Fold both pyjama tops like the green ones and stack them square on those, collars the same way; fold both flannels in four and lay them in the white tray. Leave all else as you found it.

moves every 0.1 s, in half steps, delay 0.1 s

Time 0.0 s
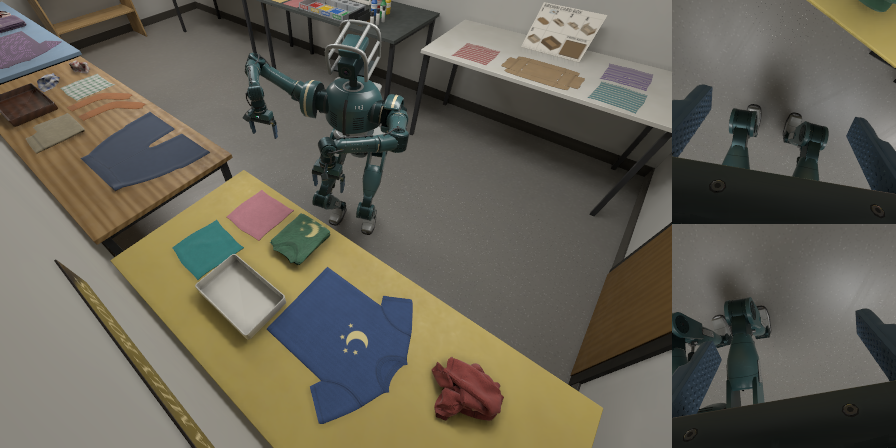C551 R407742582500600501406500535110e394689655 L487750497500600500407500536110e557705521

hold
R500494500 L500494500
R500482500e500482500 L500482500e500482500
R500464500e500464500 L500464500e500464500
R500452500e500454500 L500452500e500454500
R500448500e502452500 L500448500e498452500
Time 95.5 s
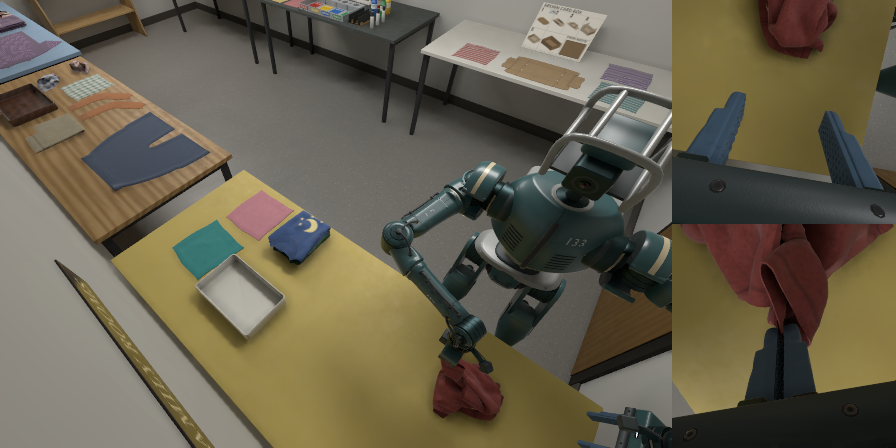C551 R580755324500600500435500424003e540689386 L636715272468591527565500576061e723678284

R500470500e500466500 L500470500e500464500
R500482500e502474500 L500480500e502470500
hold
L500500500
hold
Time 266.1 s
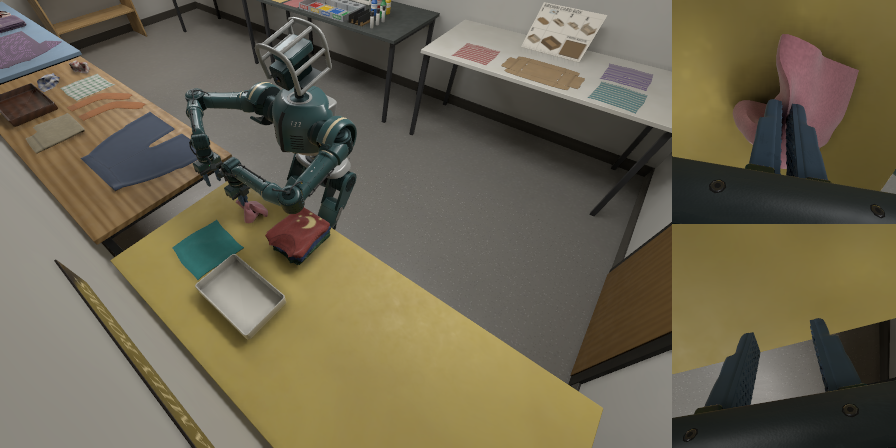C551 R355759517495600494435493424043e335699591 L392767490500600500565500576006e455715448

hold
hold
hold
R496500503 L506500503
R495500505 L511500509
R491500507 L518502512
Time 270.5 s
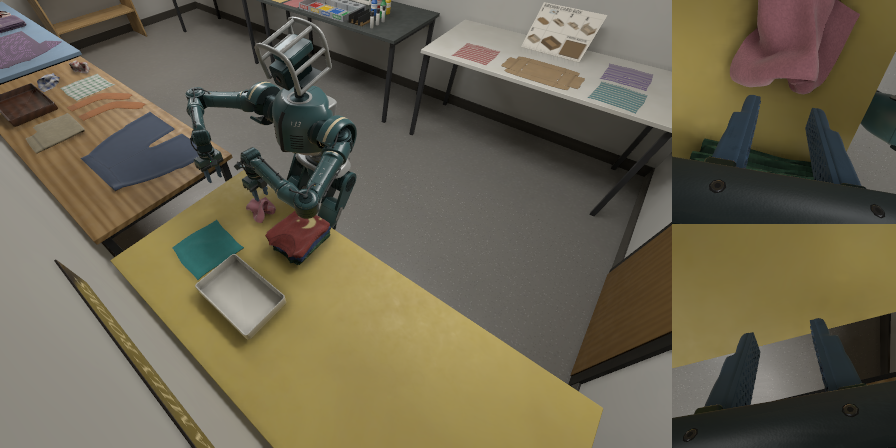C551 R356755519495600495435493424043e335698593 L415753487499600500565501576039e471709438

R511494490 L539482444
R509494493 L534488453
R507496493 L526494466
L514498482
L503500494
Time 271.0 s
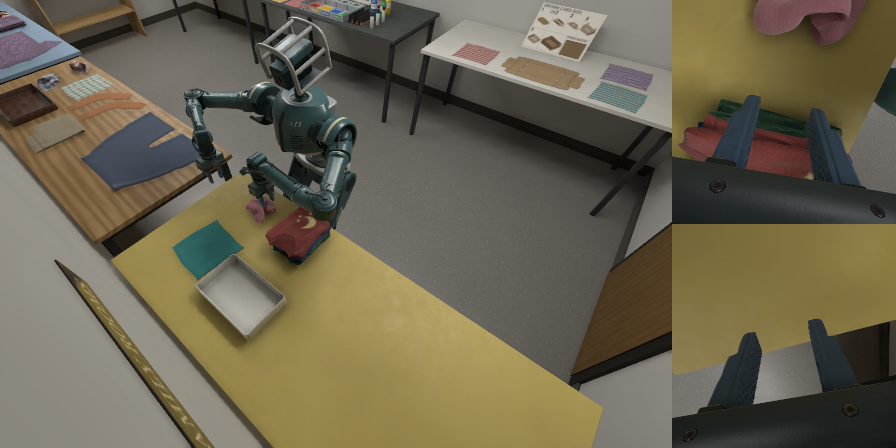C551 R359754516495600494435493424040e334697589 L424749474500600500565500576039e486707434

hold
hold
R512500498500508500500 L501498494
R524500497500516498500 L502496486
R535502493500524498500 L505494477
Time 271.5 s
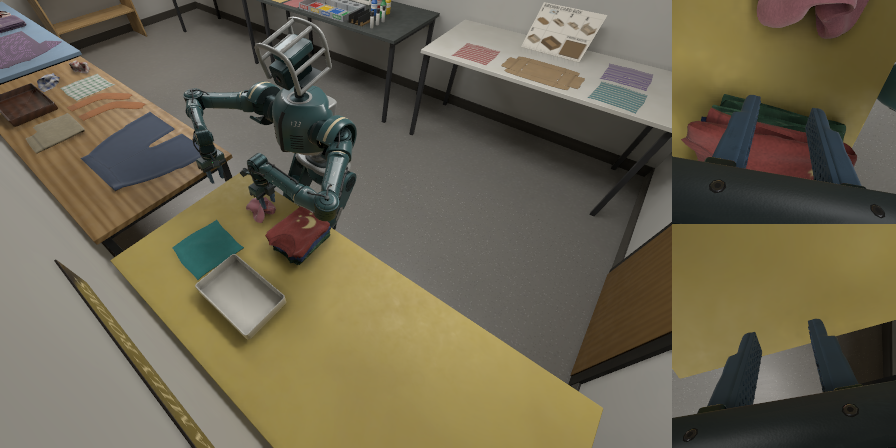C551 R361754516495600495432493427040e334697588 L425748473500600500565500576039e487707433

R545504490502530498500 L506492473
R549506489502534498500 L504492473
R549506489500536498500 L504492473e516490498
R547506492499536496500 L502492473e514490498
R547508492499534496500 L502492473e514490498
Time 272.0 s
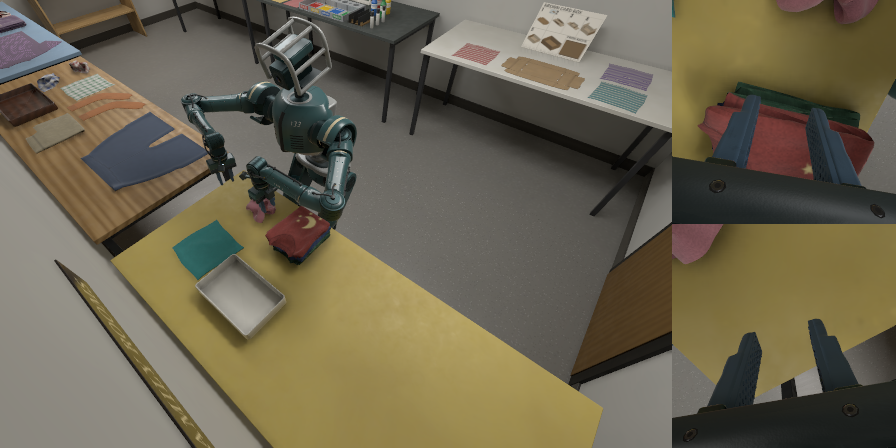C551 R373755513496600496414494450040e334698579 L426746466500600500565500576039e491705433

R545510492500534498500 L500492474
R543510492500534498500 L498494474
R541510492499534496500 L499494476
R542510494499534496500 L497494478
R540510495500534498500 L495494478
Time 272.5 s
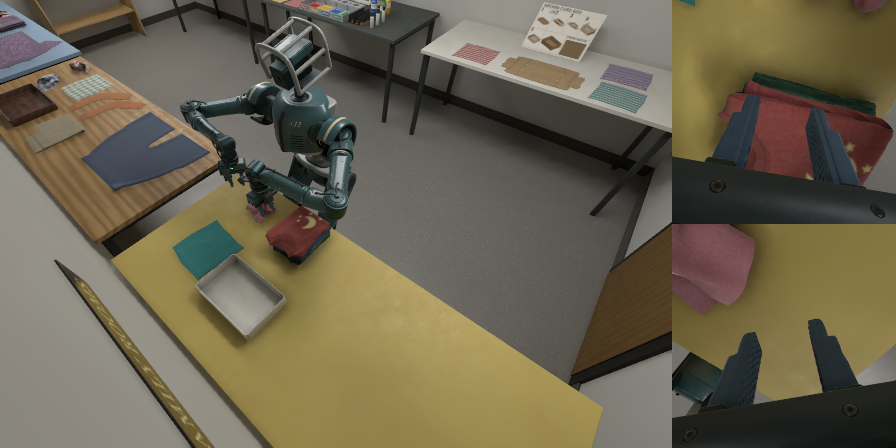C551 R385758511497600497402497480040e335700569 L426744459500600500565500576039e494703432

R540512495500534498500e509506464 L493494481
R538514495500534498500e510506466 L493494481
R536516495500534498497e512508466 L491496481
R536518497502536498500 L491496481
R536518495502536498500 L491496481
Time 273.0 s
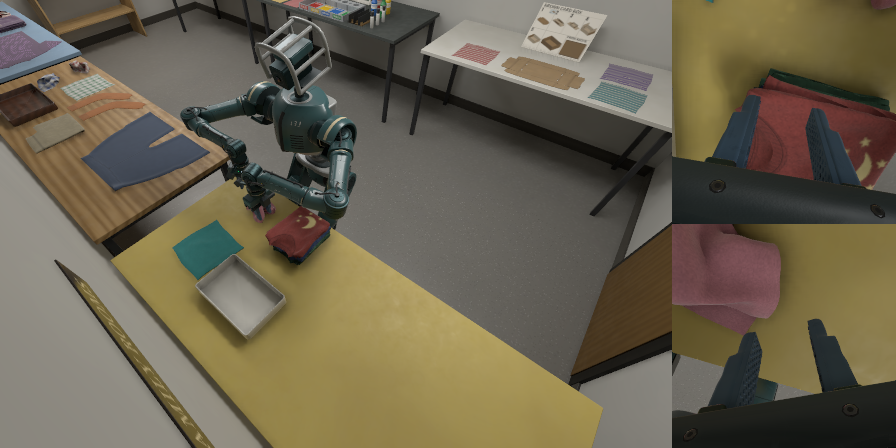C551 R395761510498600498401498512037e338702559 L424743453500600500565500576039e494703432

R534518495500534498500 L492496483
R534522497500534498500 L492496483
R532524498500534498500 L492496483
R532524498500534498500 L492496483
R530524500500534498500 L490498485
